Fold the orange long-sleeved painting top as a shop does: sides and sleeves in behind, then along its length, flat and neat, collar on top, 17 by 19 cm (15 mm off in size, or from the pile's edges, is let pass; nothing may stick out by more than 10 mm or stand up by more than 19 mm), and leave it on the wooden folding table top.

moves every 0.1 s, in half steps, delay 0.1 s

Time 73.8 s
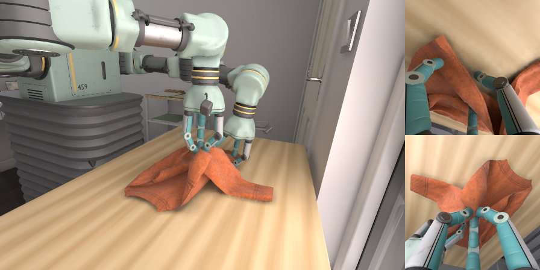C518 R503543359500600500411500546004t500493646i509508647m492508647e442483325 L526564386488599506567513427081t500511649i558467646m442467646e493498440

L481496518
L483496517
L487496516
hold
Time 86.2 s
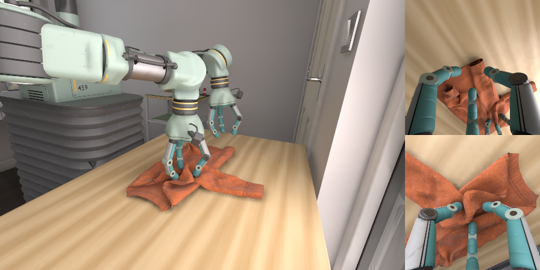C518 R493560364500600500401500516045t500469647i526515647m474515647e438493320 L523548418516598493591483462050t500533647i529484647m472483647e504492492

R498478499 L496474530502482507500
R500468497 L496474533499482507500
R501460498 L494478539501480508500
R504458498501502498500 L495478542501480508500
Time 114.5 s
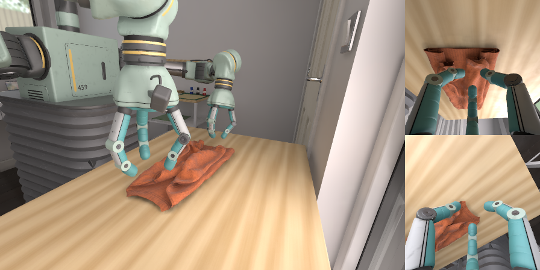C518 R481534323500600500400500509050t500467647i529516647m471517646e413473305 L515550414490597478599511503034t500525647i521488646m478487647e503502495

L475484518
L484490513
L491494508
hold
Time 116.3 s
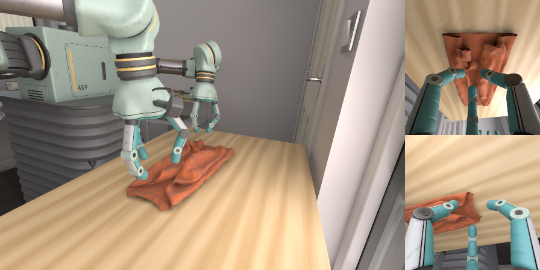C518 R481539333513599511405515473061t500462647i534519647m467519646e408480301 L501546411496598481600505504034t500525647i521488646m478487647e504500491

R497514539508460483500 L459490480502500494500
R495516537508460483500 L459490480503500493500
R497516539508462483500 L459492480503500493500
R497516536510462485500 L459490480501500493500
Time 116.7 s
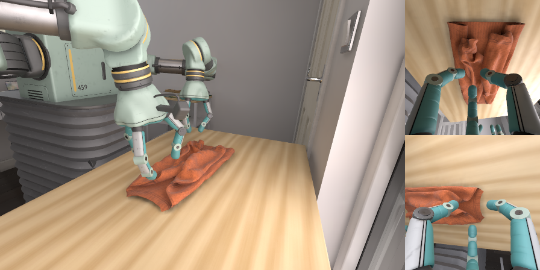C518 R481542340518596519416525452061t500462647i534519647m467519646e406484299 L494544407500598483600500505034t500525647i521488646m478487647e504498485

R497516536510462485500 L459490480501500493500
R498514534508462486500 L460490483502500494500
R497514536507464485500 L461492484502500494500
R498512534506466487500 L464492484502500494500
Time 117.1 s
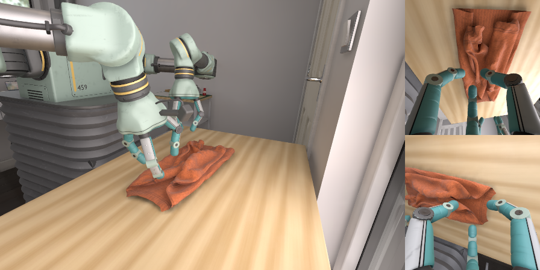C518 R481545346521593529431535436061t500462647i534519647m467519646e405488299 L488543404504599484600496505034t500525647i521488646m478487647e504496479

R498512532507470488500 L469492485502500494500
R499510530507472488500 L469492488
R499510527506474489500 L472492487501498496500
R498508524505476491500 L475494490501498496500
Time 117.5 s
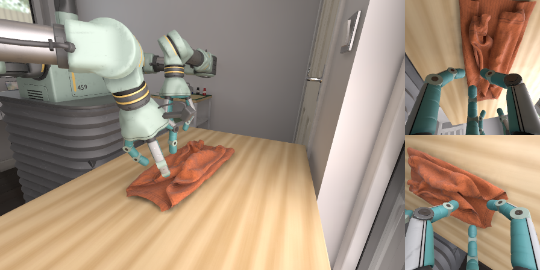C518 R481548351522590536447543427061t500462647i534519647m467519646e405491298 L482542401507599485600493505034t500525647i521488646m478487647e503495473

R498506522503480493500 L479494491
R499504517503484493500 L482494493
R498502512502490494500 L487496497501500498500
hold
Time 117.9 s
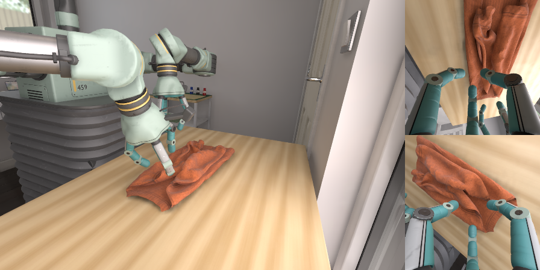C518 R481549355522589541458546422061t500462647i534519647m467519646e405493298 L479542399509599486599491505034t500525647i521488646m478487647e503494470

R497498503500498500500
hold
hold
R499502504
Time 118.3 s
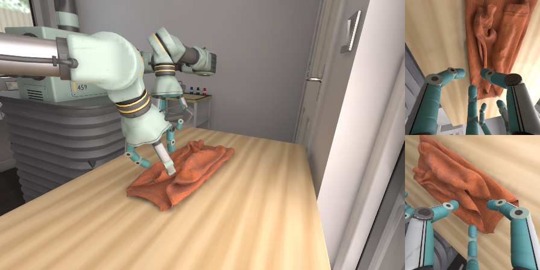C518 R480549355521588542459547422061t500462647i534519647m467519646e405493298 L478542399510599486599491506034t500525647i521488646m478487647e503493469

R499508504
R501516506
R501520506
R501524506
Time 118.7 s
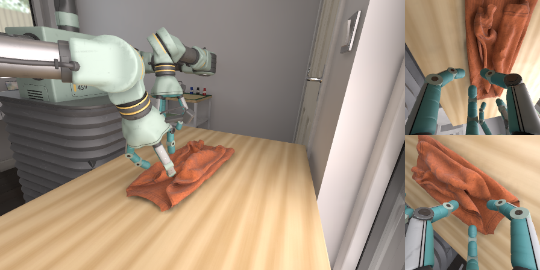C518 R481551355521588542459547422061t500462647i534519647m467519646e406495299 L478542399510599486599491506034t500525647i521488646m478487647e503493469

R501526506
R501528506
R499528507
R499528507
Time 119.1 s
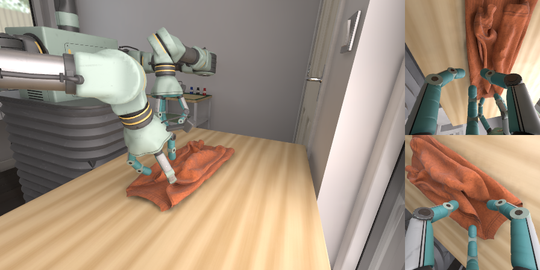C518 R481556356521588542459547422061t500462647i534519647m467519646e406497299 L478542399510599486599491506034t500525647i521488646m478487647e503493469

R499524507
R501520506
R499516504
R500508503
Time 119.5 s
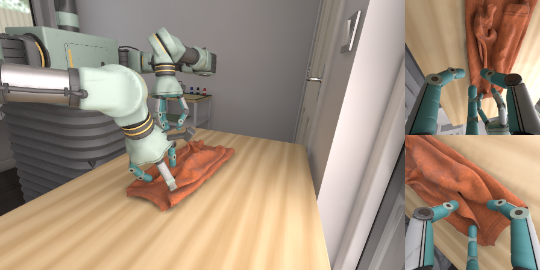C518 R481561357521588542459547422061t500462647i534519647m467519646e407500299 L478542399510599486599491506034t500525647i521488646m478487647e503493469

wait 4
Ri500501500
R499500504
hold
hold
Ri500501501
hold
hold
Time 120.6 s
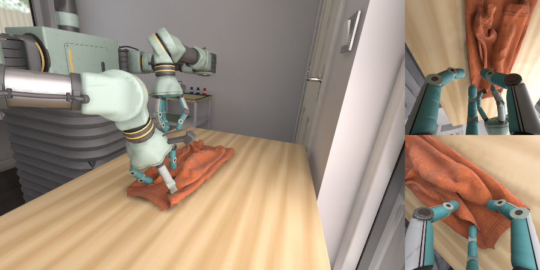C518 R481562357522588541459547421061t500462647i533519647m467519646e407500299 L478542399510599486599491506034t500525647i521488646m478487647e503493469

R499498504t500492500i508506500m492505500
Rt500483500i518511500m485509500
Rt500476500i528517498m477513500
R500498503t500478499i532520496m474515498
Rt500486499i530519494m476514497
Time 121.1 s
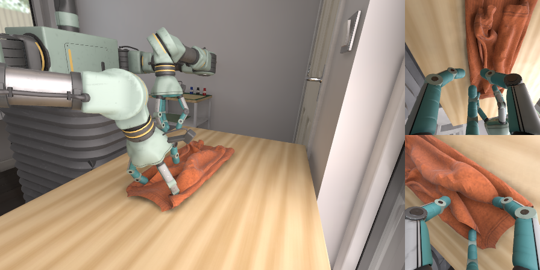C518 R481561357522588542460547421103t500438647i551528647m449529647e407500299 L478542399510599486599491506034t500525647i521488646m478487647e503493469

Ri525516494m480512496
Rt500498500i517512494m486510496
R497504500i508507497m490508497
Ri503504499m493507498
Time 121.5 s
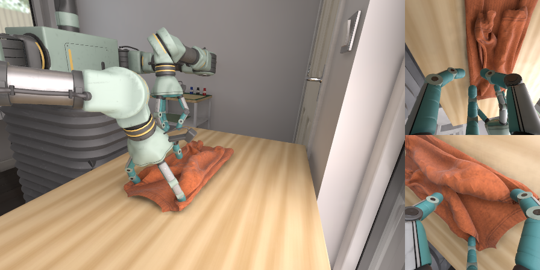C518 R482561357521588541459547421134t500432646i572541642m435536645e408500299 L479542399510599486599491506034t500525647i521488646m478487647e503493469

Ri499502501m496506499
Ri496500502m498505499
Ri494498502m499504499
R496504502i492497503m500504500
R497502503i491497503m501503500
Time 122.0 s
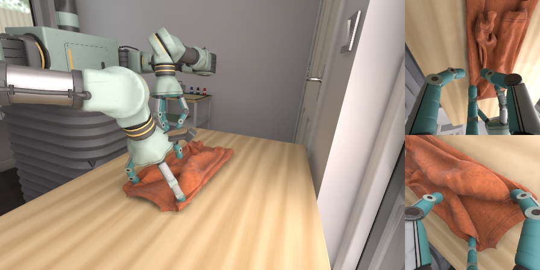C518 R482561357522589541459546421132t500432646i569540644m435536645e407499299 L478542399510599486599491506034t500525647i521488646m478487647e503493469

Ri490496503m503503500e506496502
R499502504i490496502m504502500
Ri490496502m504502501
R498500506i491497502m505501501
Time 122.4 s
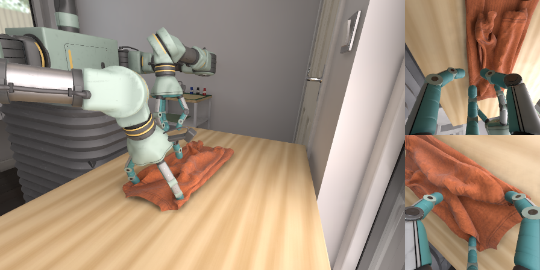C518 R482561357521589541459546421125t500432646i560535646m436537645e408498299 L478542399510599486599491506034t500525647i521488646m478487647e503494469

Rm506500501
R499500504i495499501m506499501
Rm506498501
R499498504
